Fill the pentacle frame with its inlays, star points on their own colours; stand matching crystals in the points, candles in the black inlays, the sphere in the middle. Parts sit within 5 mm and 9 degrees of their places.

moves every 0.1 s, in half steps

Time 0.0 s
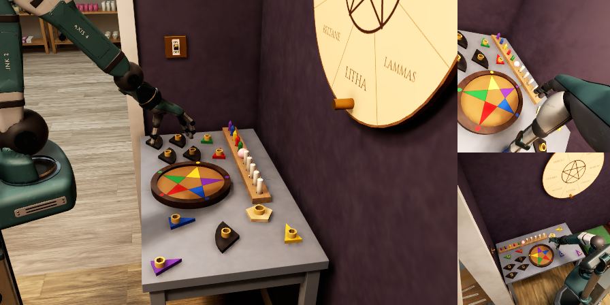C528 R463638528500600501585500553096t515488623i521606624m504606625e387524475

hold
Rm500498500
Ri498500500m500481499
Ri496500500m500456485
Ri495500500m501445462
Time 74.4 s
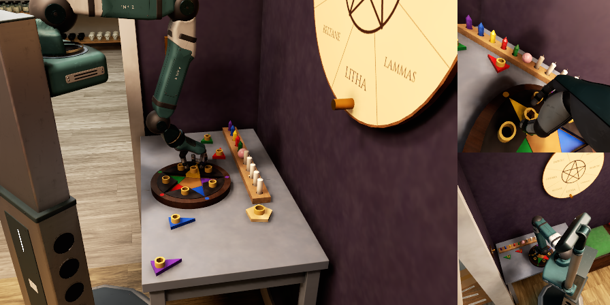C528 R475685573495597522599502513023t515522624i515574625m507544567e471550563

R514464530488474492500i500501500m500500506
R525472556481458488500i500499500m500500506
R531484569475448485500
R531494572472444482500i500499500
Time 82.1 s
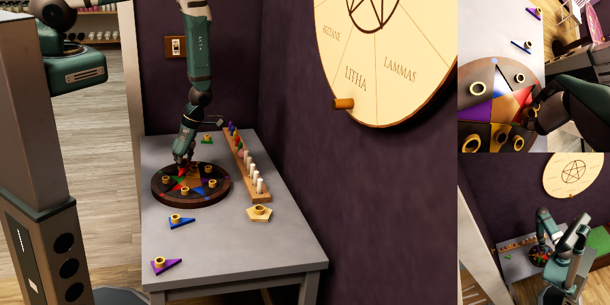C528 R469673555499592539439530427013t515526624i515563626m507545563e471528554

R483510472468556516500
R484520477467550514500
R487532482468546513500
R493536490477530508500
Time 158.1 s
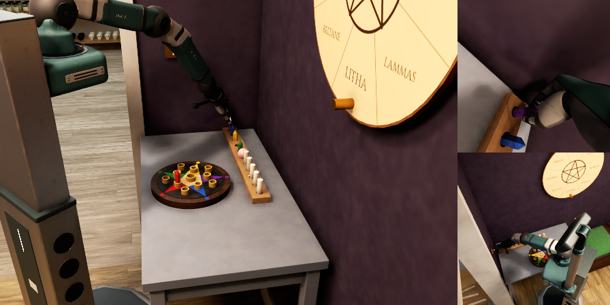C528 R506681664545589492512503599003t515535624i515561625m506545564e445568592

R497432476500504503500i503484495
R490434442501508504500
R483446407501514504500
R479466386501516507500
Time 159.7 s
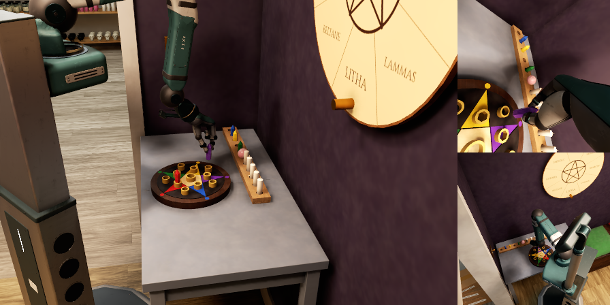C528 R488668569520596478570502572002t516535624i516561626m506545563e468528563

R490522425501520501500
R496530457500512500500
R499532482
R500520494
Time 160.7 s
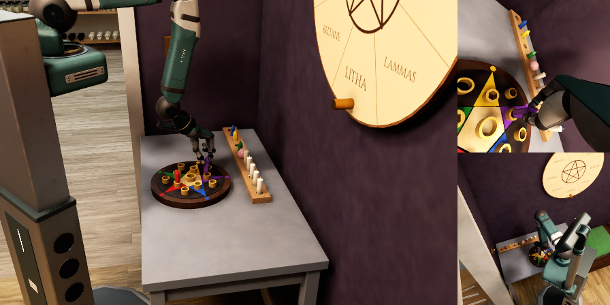C528 R487675561518596477575502566002t516535624i516561626m506545563e472536557

R501508499
R500508500
R500510500
R500512500
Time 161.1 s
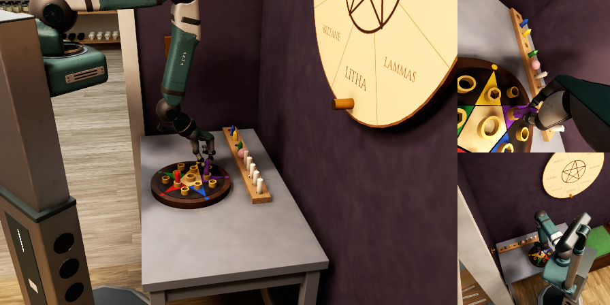C528 R487677561518596477575502566002t516536624i516561626m506545563e472538557

R500510500
hold
hold
hold
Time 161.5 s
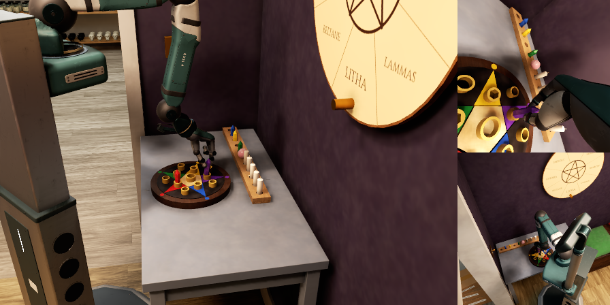C528 R487677561518596477575501566002t514536624i516561626m506545563e473538557

R497500500t504514495i502484494
R497492500
R497488500
R500486500
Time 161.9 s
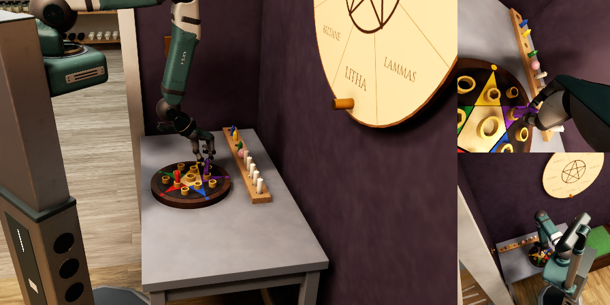C528 R487676561518596477575502566003t516535624i516560625m506545563e472537557

R500490500
hold
hold
hold
R501502499
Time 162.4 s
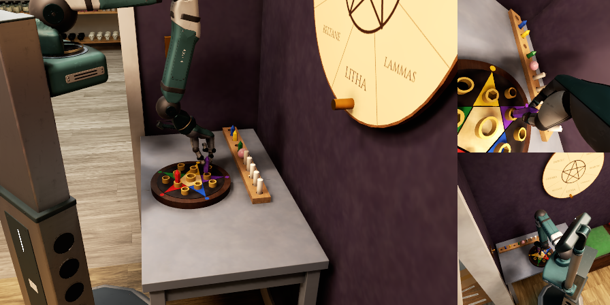C528 R487674561518596477575502566003t517535624i516560625m506545563e472536557

R501506499
R501508499
R500510500
R500512500
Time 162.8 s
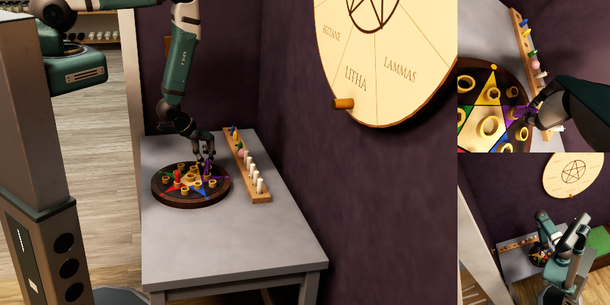C528 R487677561518596477575502566003t517535624i516560625m506545563e472537556

R500512500
R500508500
hold
hold
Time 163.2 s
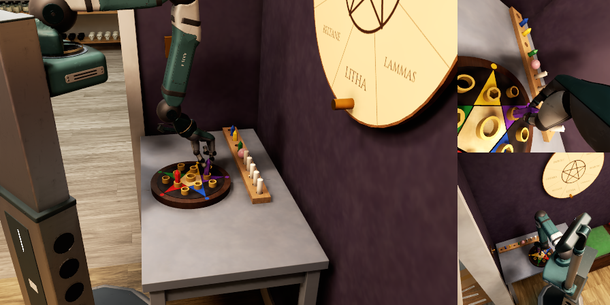C528 R487677561518596477575502566002t516536624i516561625m506545563e473538556

hold
R497500500
R497494500
R500488500
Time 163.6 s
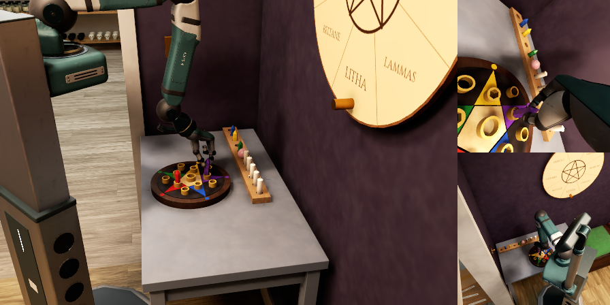C528 R487676561518596477575502566002t517535624i516561625m506545563e473538556

R500484500
hold
hold
R500500500
Rt500514495
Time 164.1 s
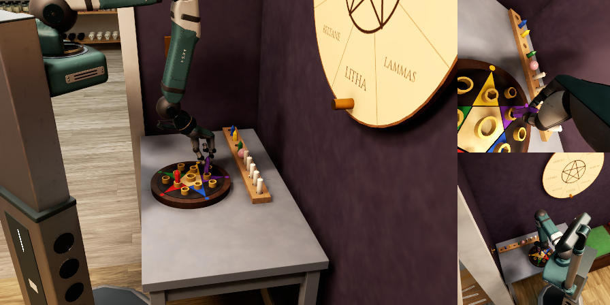C528 R487675561518596477575502566002t517535624i516561625m506545563e472536556

hold
R497502500499498499500
R496506501497494497500
R497508503
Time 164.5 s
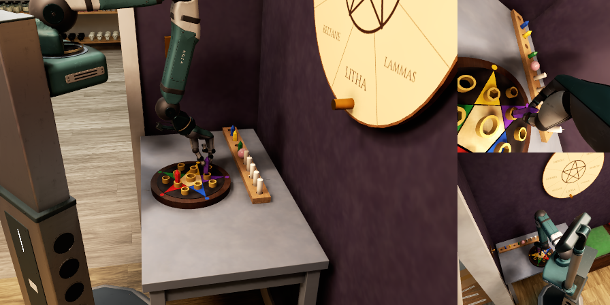C528 R487675561520595476573502568003t516535624i516561625m506545563e472537557

R500508500499498499500
R501512499
R501514499
hold
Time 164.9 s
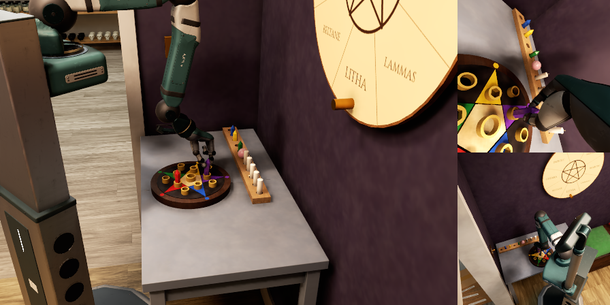C528 R487677561521595476573501568002t514536624i516561625m506545563e473539557

R497506500
hold
Rt504514496i503484494
hold
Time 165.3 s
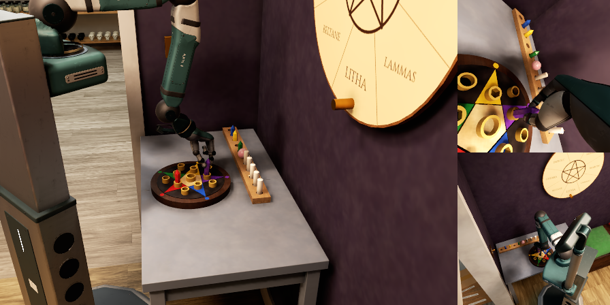C528 R487677561521595476573501568002t514535624i516560625m506545563e473539557

R497500500
R497492500
R497488500
R500486500
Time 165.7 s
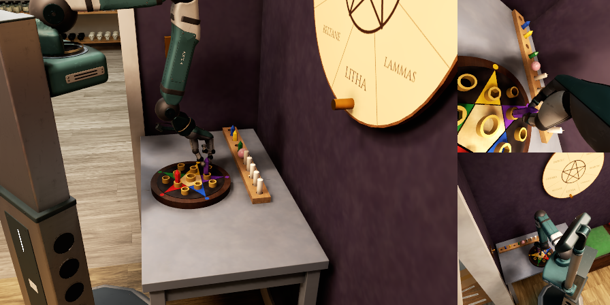C528 R487675561520595476573502569003t516534624i517560625m506545563e472537557

R500490500
R500496500
hold
hold
R504504499501504501500
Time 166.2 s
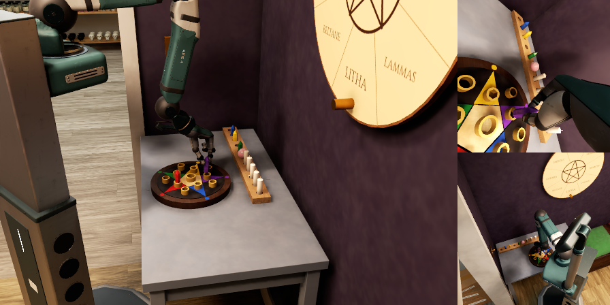C528 R487674561520595476573502569003t516534624i517560625m506545563e472536557

R506508497503508503500
R506510497503506503500
R501510499
R500512500
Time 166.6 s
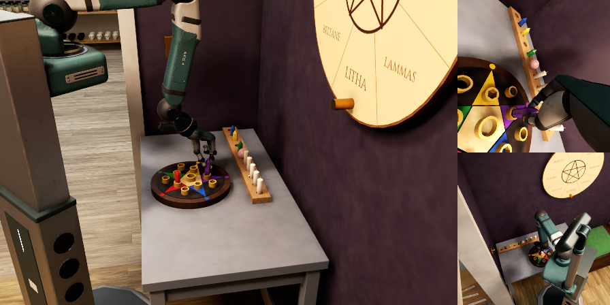C528 R488676561518596477575502566003t516534624i517560625m506545563e473537556

R500512500
R500508500
hold
hold
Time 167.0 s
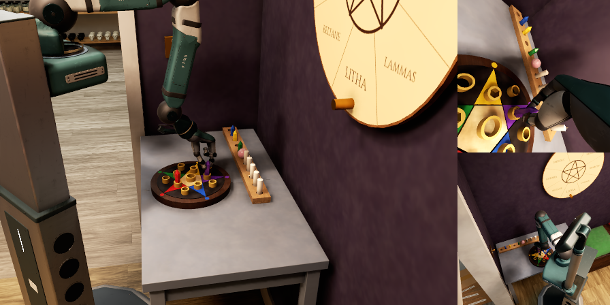C528 R488678561518596477575502566003t516534624i517560625m506545563e473539556

R499500501t502516495
hold
hold
R499506499
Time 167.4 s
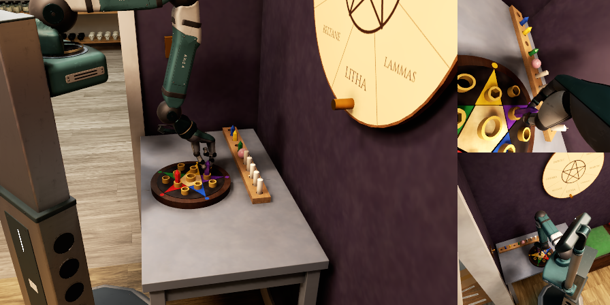C528 R487678561518596477575502566003t516535624i517560625m506545563e473539556

R499510499t502512496i501489496
R499510499t500504499i500496499
R497510500t500499500i500501500
Rt500497500i500503500
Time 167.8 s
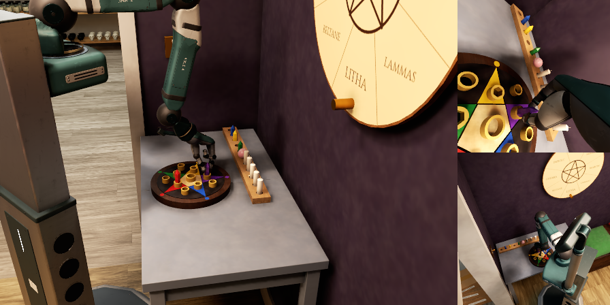C528 R487681561518596477575502566005t516534625i516561625m506545563e473542556

R500502500t500495500i500504500
hold
Rt500496500i500501500m500500502
Ri500501500m500499505
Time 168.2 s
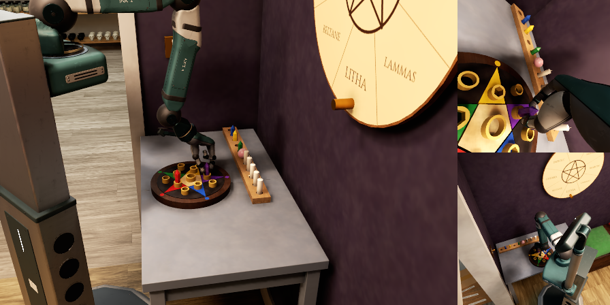C528 R487681561518596477575502566011t516529625i516565625m506545563e473542556

Rt499499500i499501500m500500506
R500496500t499497500i499503500m500498505
R500478503i499503500m500498504
R502458509501500501500m500499504
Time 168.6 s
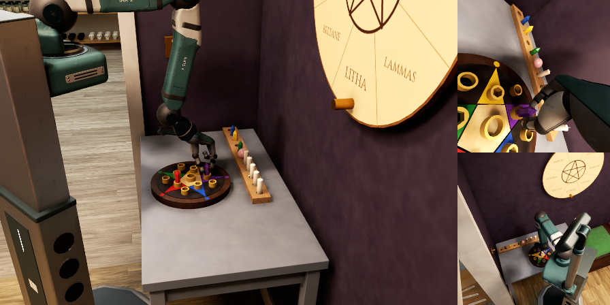C528 R487679561518596477575502566014t515526625i515567625m506543570e473540556

R511446539503498503500m500500502
R518448573507494505500m500501502
R524468600508492506500
R529488617510492507500m500501502
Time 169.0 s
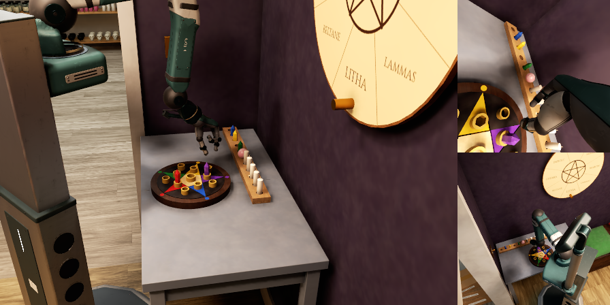C528 R491669575516597482573501569016t515525625i515569625m506543573e468529564

R530498622511496509500
R530500622511498509500
R529500623509500510500
R529498626511502512500
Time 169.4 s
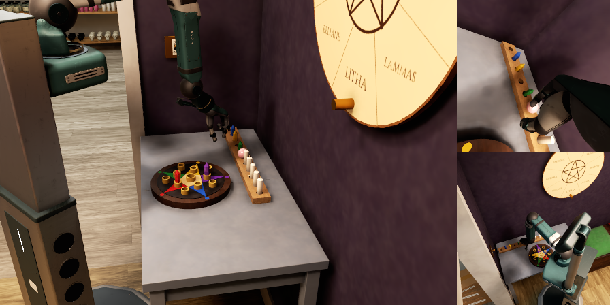C528 R497669601509599490571501570016t515525625i515569625m506543574e462530574

R529498623511504512500
R529500623509504510500
R529498623511504509500
R528500621508504509500
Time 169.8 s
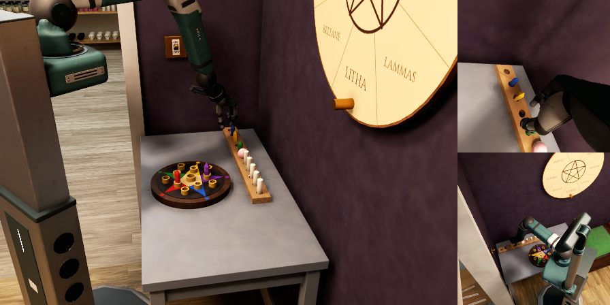C528 R504669628500600496573503568016t515525625i515569625m506543574e457536583

R529508617507504507500
R527518606507504507500
R517534571
R507542534504502502500
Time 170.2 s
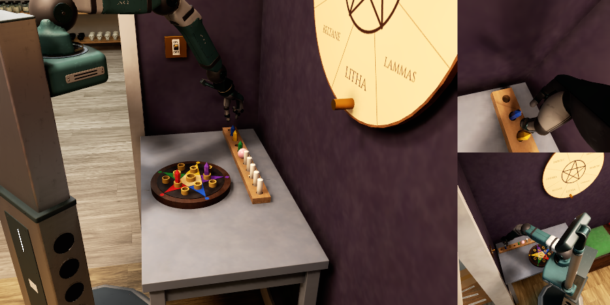C528 R509673650494600500574505567016t515525625i515569625m506543574e453552588

R501530513
hold
hold
hold
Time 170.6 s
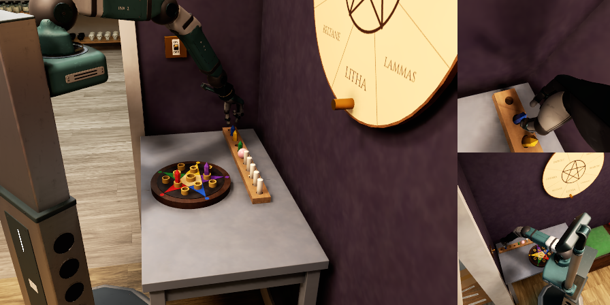C528 R509677651494600501575504566016t515525625i515569625m506543574e453557588

R501514499
R501528499
R500536497
R500532500t500506500i500495500
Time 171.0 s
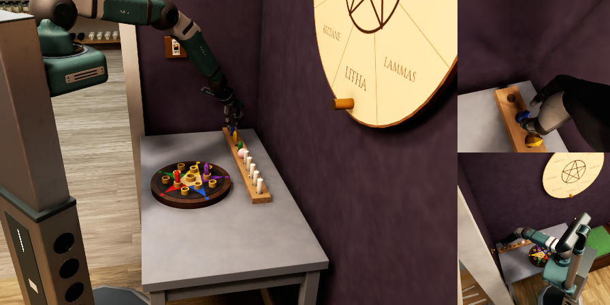C528 R509682651494600501575504566016t515525625i515569625m506543574e452562587

R500524500
R500516500t500506500i500495500
R500510500t500505500i500495500
Rt500505500i500495500
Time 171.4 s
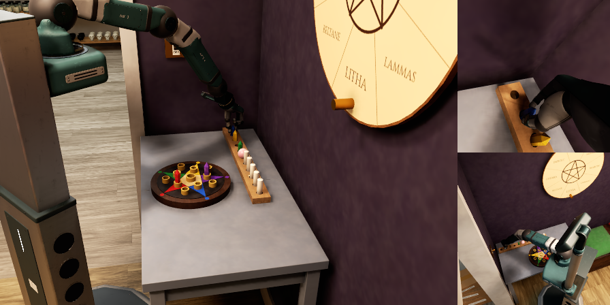C528 R509686651494600501575504566007t515532625i515563626m506543574e452567587

Rt500505500i501495500
Rt500502499i500497499
Rt501506498i501494498m500500498
Rt501507497i501493497m500500497
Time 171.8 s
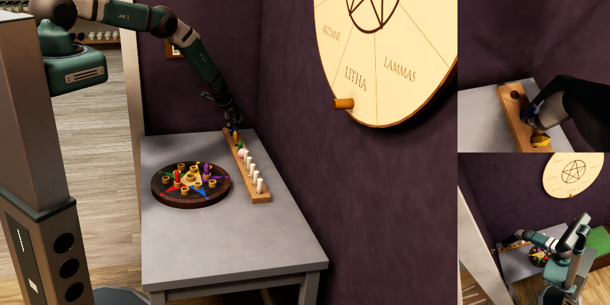C528 R509686651494600501575504566004t515533625i515561626m506544574e452567587

R500500500500498497500t500508498i501493498m500500497
R499498501493486493500m500500497
R497498503488472487500m500500497
R497498503482460478500t501507498m500500497
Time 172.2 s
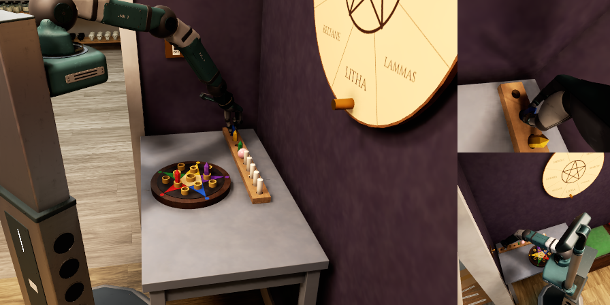C528 R509686651499600496568503574004t515534625i515561625m506544570e451567587

R494500503481452474500
R493500501481450471500m500500497
R493500501484452468500
R493502501486458470500
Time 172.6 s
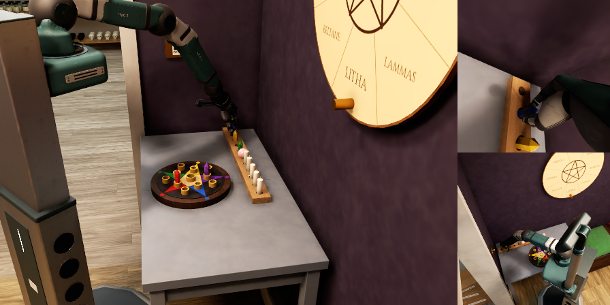C528 R509685651525596487538503593003t516534624i516560625m507544567e450565589

R494502500491468476500m500501498
R497502500495482486500
hold
hold
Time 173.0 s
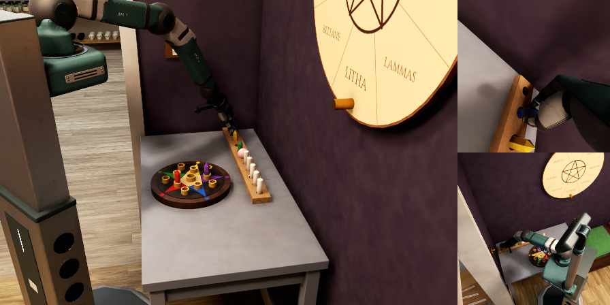C528 R509686652538592488523504597004t516534624i516560625m507545565e449565590

hold
R499484499t501511497i502489497
R499466499t501516495i503484495
R500446494i503484494m500500499
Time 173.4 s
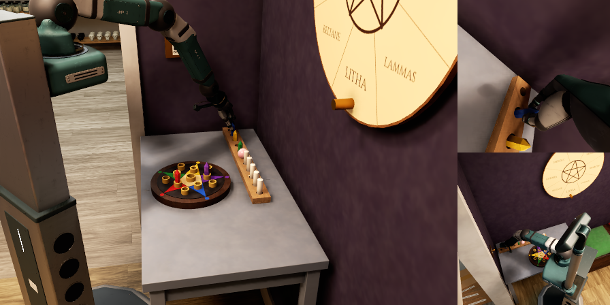C528 R508682652538592488523503597003t516534624i516560626m507545565e450561590

R496434484501504501500m500500498
R490422457501508504500t501516494
R483418429501512504500
R477436404501514504500
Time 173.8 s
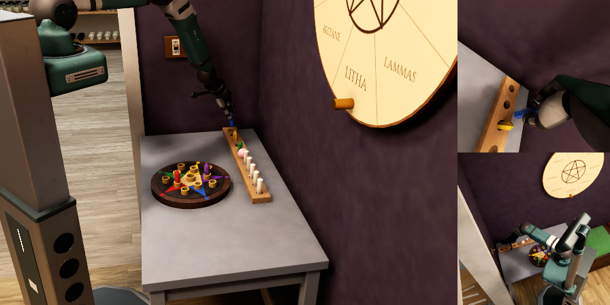C528 R506666643536592487528502596003t515535624i517560625m507545563e452540589

R472462387500516506500
R471484380501520507500
R471496377501522507500
R471502374501522507500
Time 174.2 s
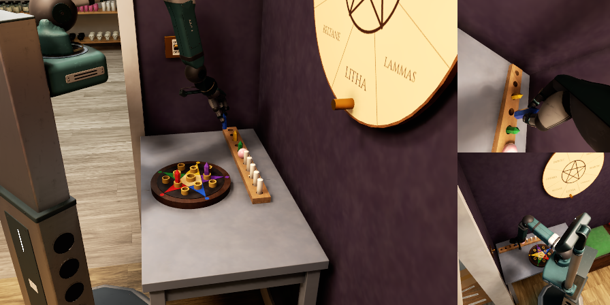C528 R499661618530594484541502591003t515535624i517560625m507545563e455526581

R470502373501524507500t503516495
R470500373503526506500
R471500374503528506500
R471502374503530506500
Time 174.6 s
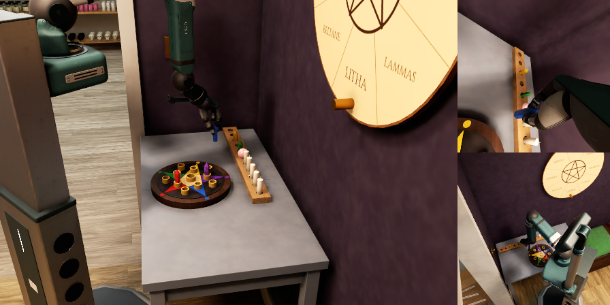C528 R492661592523596482557502582003t516534624i517560625m507545563e461521572

R471500374503530506500
R473500373501532504500
R473502373501534504500
R471512377501536504500
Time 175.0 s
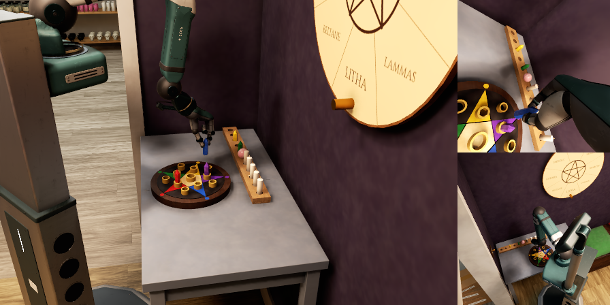C528 R485661565514597479575503566003t516534624i517560625m507545563e468521558

R473524386503534503500
R482540416501526501500
R491552449500516503500
R497548476499508501500
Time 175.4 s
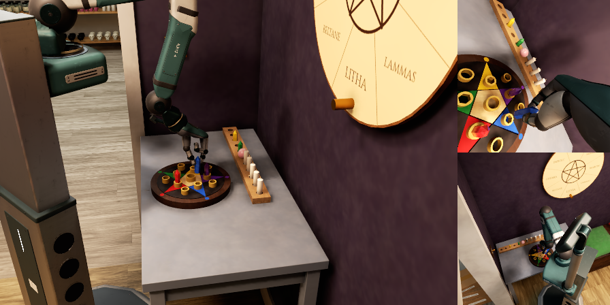C528 R480669548508597479587504550003t516534624i517560625m507545563e474531546

R499538490
R499520496
R500506497500500500500
hold
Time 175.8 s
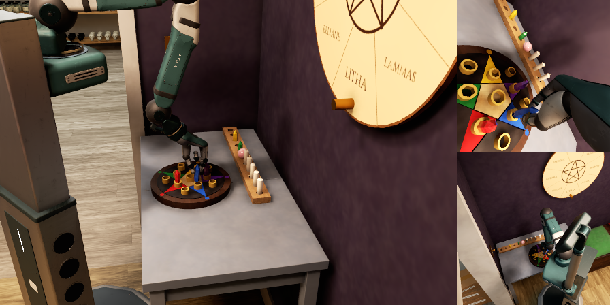C528 R480674546508597479587504549003t516534624i517560625m507545563e476536545

R500500500
hold
R501502501
R503506500
R501508501
R500510500
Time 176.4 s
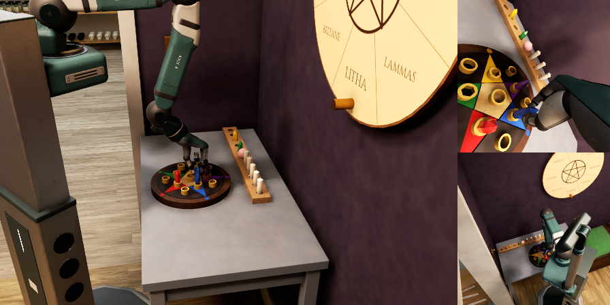C528 R480676546508597479587504549003t516534624i517560625m507545563e476537545

R500512500
R500512500
R499508499
hold
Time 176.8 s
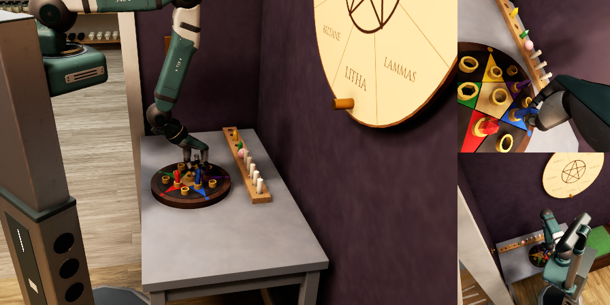C528 R480677546508597479587503549003t515535624i517560625m507545563e476539545

Rt505516495
hold
hold
R499500501
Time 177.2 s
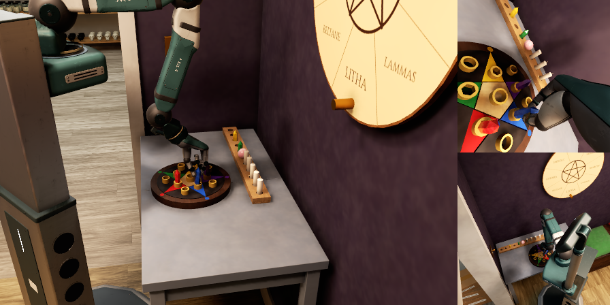C528 R480677546508597479587503549003t515534624i517560625m507545563e476539545

R499492501
R500488500
R499486499
R500490500
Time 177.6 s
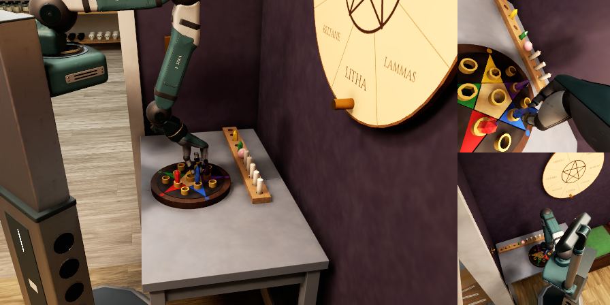C528 R480675546508597479587504549003t518534624i517560625m507545563e476537545

hold
hold
hold
R500504497
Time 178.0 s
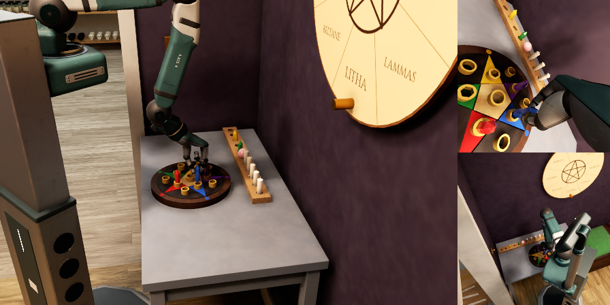C528 R480675546508597479587504549003t518534624i517560625m507545563e476536545

R500508494500502500500
R502510496
R501510499
R500512500t501516495
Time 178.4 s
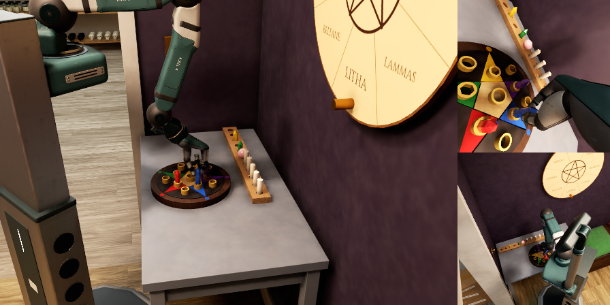C528 R481677546508597479588504548003t518534624i517560625m507545563e476538544

R497512500
R499508499
R500502500
hold
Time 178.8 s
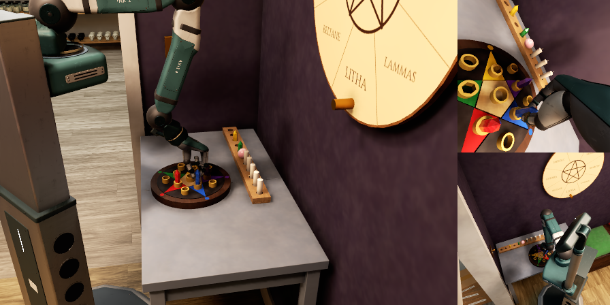C528 R480678546508597479588504548003t518534625i517560625m507545563e476540544

hold
R500506500
R499510501t500512496i501488496
R499512501500498500500t500504499i500496499
